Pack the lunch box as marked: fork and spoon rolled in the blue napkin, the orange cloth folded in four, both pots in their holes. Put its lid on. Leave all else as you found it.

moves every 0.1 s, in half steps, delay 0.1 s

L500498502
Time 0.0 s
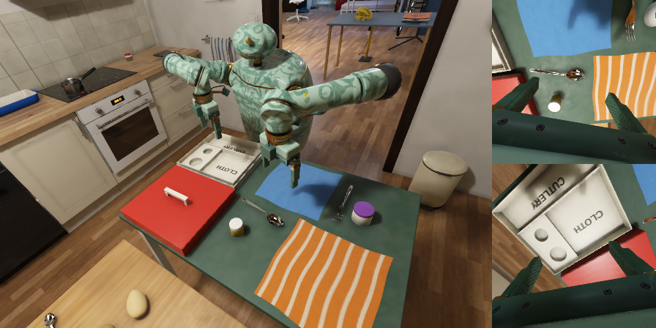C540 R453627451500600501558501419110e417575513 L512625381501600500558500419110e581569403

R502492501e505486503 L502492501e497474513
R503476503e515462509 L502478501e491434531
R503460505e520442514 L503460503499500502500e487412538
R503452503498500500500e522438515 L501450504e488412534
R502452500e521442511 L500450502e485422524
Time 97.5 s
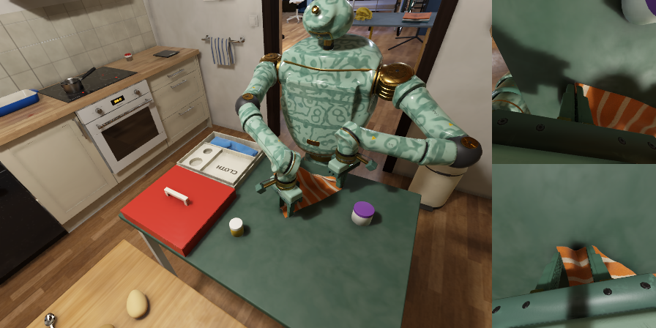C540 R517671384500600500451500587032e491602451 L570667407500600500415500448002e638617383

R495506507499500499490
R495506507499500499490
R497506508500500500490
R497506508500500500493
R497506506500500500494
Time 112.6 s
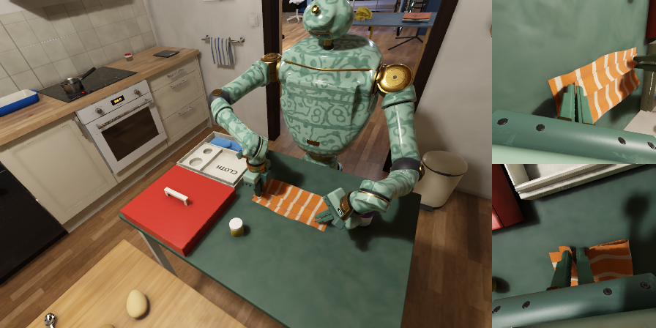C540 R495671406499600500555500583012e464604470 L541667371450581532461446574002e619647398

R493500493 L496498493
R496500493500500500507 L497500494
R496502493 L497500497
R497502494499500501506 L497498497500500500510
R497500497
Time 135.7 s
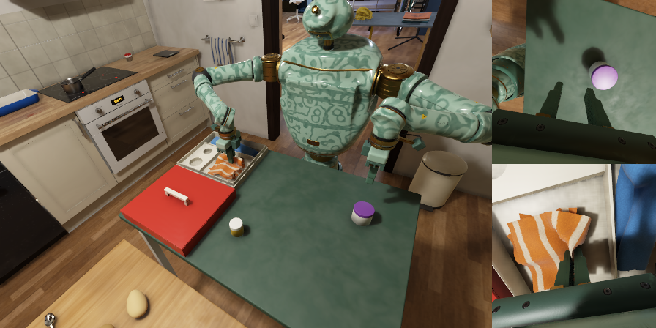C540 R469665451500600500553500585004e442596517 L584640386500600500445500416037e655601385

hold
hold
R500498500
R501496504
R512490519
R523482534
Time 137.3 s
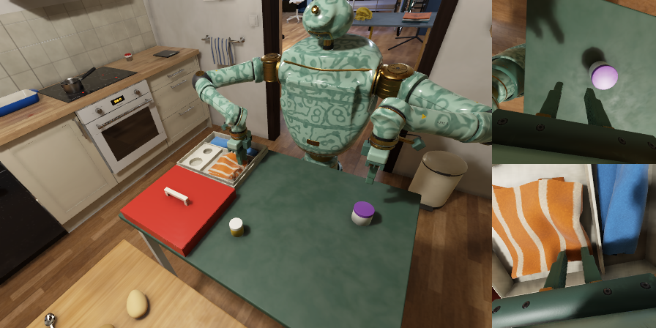C540 R481667450500600500553500585024e443598511 L584640386500600500445500416037e655601385

R501442501
R501434501e500462503
R500440500
R500456500
R501476501
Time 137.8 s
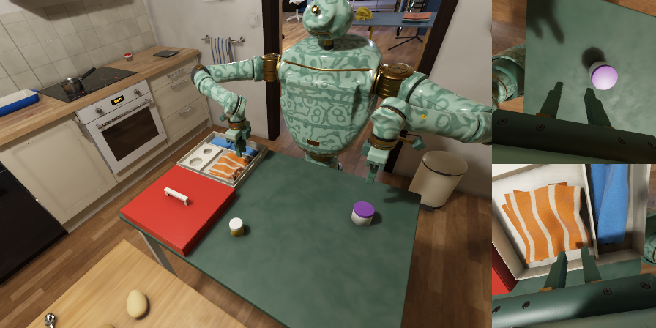C540 R481653450500600500553500585024e443590512 L584640386500600500445500416037e655601386

hold
hold
R496500501
R477508513
R456516529
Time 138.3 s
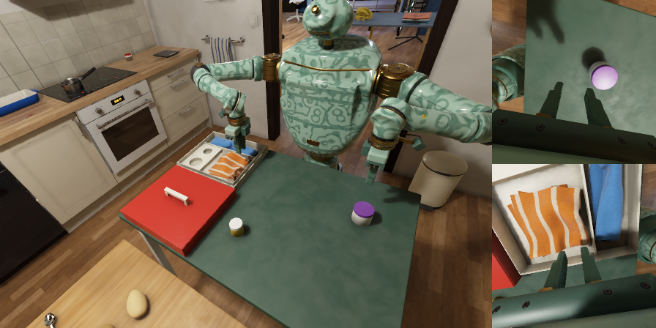C540 R480651450500600500553500585024e443590514 L584640386500600500445500416037e655601386

R444526537
R444532537
R465540524
R485548511
R496552501
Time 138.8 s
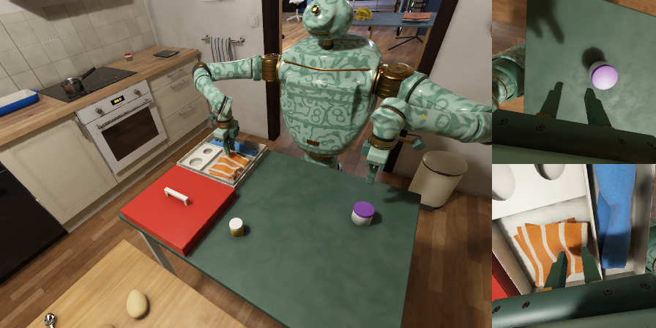C540 R468660458500600500553500585024e442595525 L584640386500600500445500416037e655601386

R500544500
R501502501
R501456501
R501424501e500464508
R501412501e501458504
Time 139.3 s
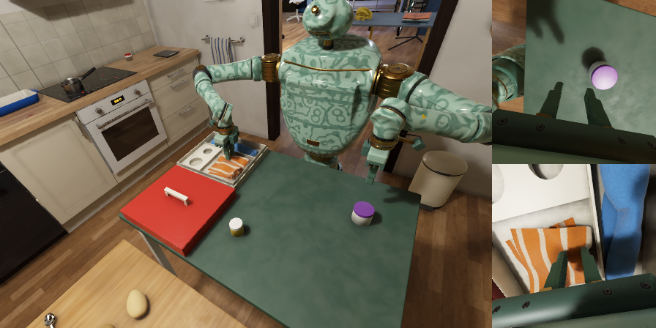C540 R468660458500600500553500585024e442593525 L584640386500600500445500416037e655601385

R501420501
R501436501
R501462501
hold
hold
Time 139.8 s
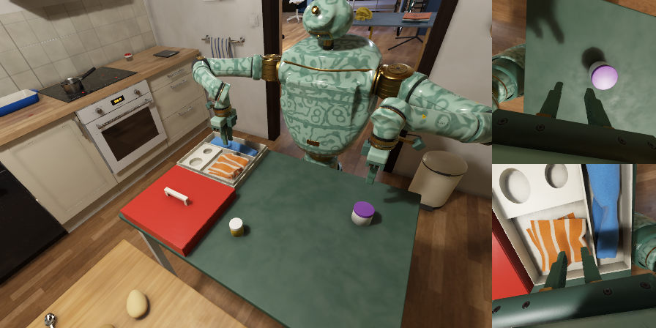C540 R468644458500600500553500585024e443587526 L584640386500600500445500416037e655601385

hold
B501501500
B504505500
B509511500
B514516500
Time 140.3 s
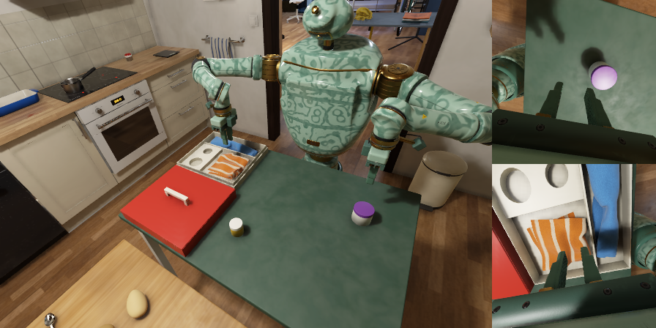C540 R468644457500600500553500585024e443587523 L584640385500600500445500416037e656601382

B518521500
B521525500
B523528500
B525529500
B526530500
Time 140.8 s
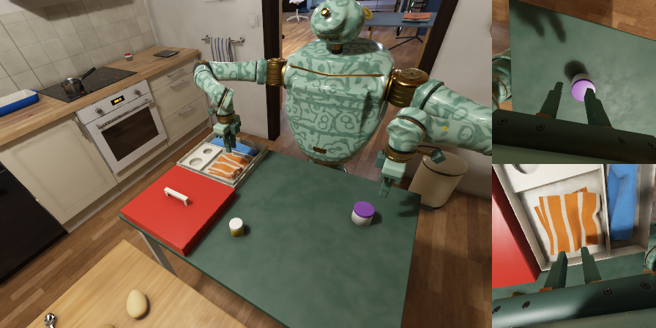C540 R473644440500600500553500585024e448587506 L589640368500600500445500416037e660601365

B525529500
B523527500
B520524500
B517520500
B513515500
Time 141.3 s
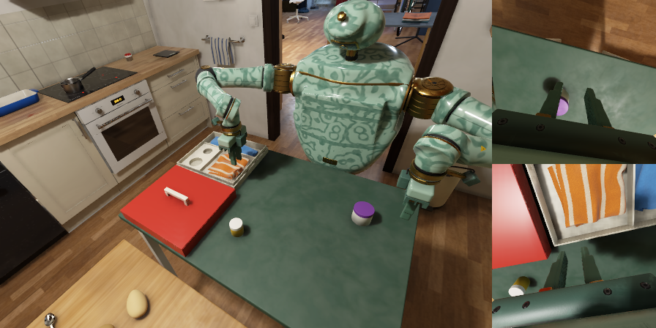C540 R478644421500600500553500585024e453587489 L594640350500600500445500416037e665601348

B508510500
B504504500
hold
hold
hold
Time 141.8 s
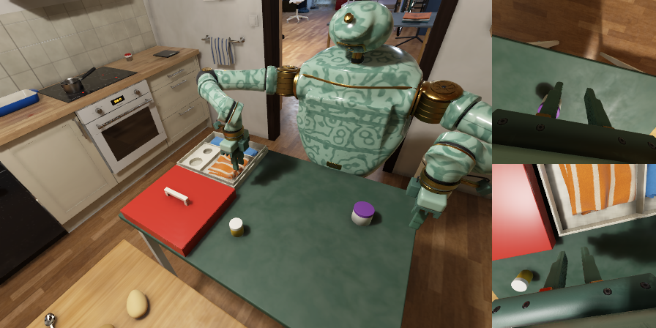C540 R479644417500600500553500585024e454587485 L595640345500600500445500416037e666601345

hold
hold
hold
R525496488500500500505
R555494474500500500511
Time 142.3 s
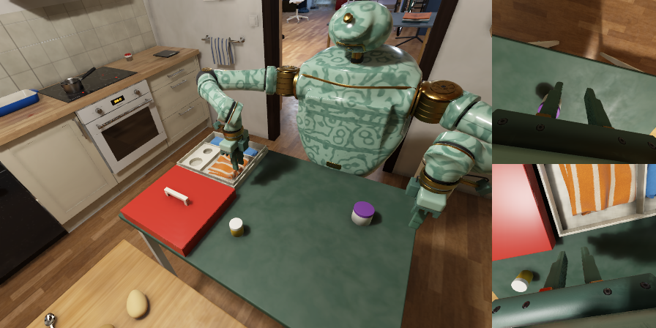C540 R480644417500600500553500585026e454587483 L595640345500600500445500416037e666601345

R578500464
R590506459500500500506
R594508455
R597508452499500499506
R598508454
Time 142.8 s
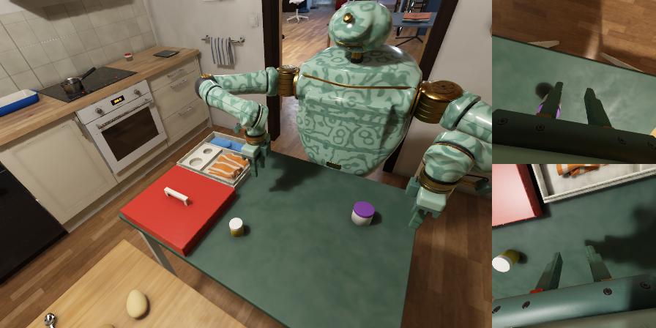C540 R502645406499600500553500585047e457588459 L595640345500600500445500416037e666601345

R597508455499500499507e538504403
R597508455
R597508455499500499506
R597508455
R596508453499500499506
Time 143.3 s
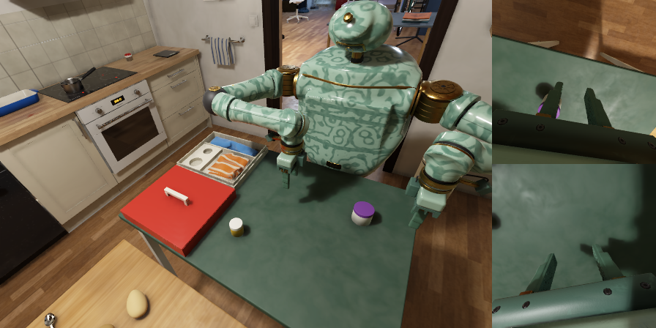C540 R528647394499600500553500585060e471590433 L595640345500600500445500416037e666601345

R596506453
R598506454500500497506
R597508455
R596508453499500499507
R596508453
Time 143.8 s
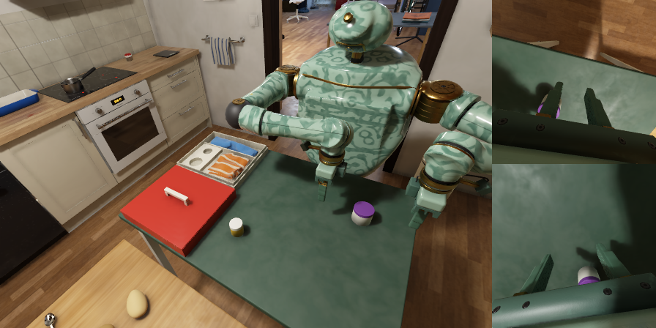C540 R554650381500600501553500585079e493592414 L595640345500600500445500416037e666601345

R593508456499500499503
R581512461
R562516470
R533510483
hold
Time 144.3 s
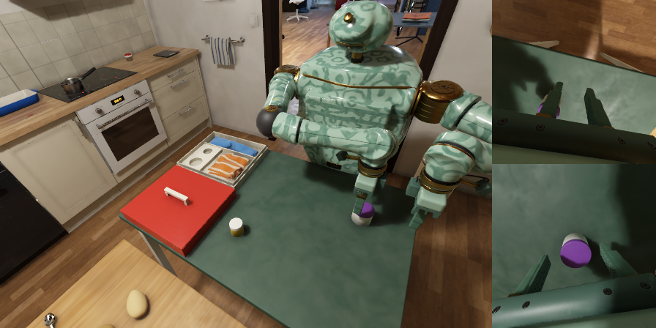C540 R575653371500600501553500585082e512594406 L595640345500600500445500416037e666601345

R499500499
hold
hold
hold
R500518500
R500536497
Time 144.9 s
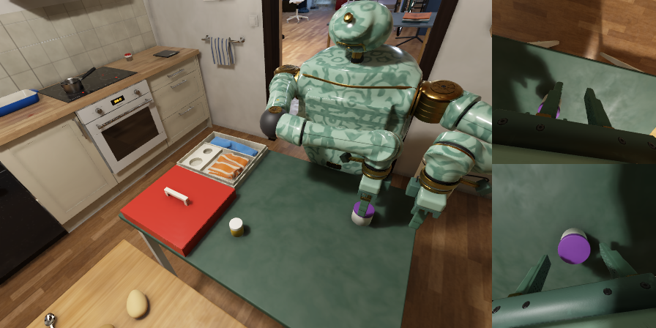C540 R575653371500600500553500585082e512596406 L595640345500600500445500416037e666601345

R502542496
R502538496
R500524500
R501508501
hold
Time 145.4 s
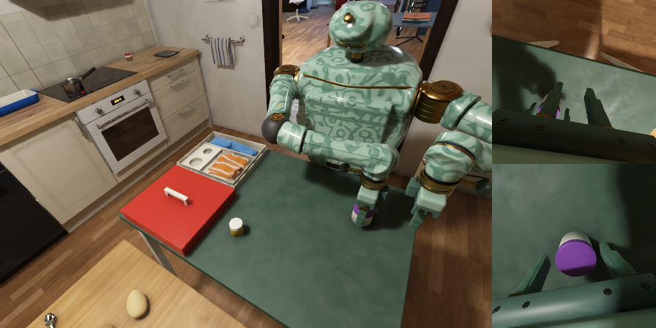C540 R576663370500600500553500585082e513600406 L595640345500600500445500416037e666601345

R501498501500500500471
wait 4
R500500500500500500494
hold
hold
R496470504
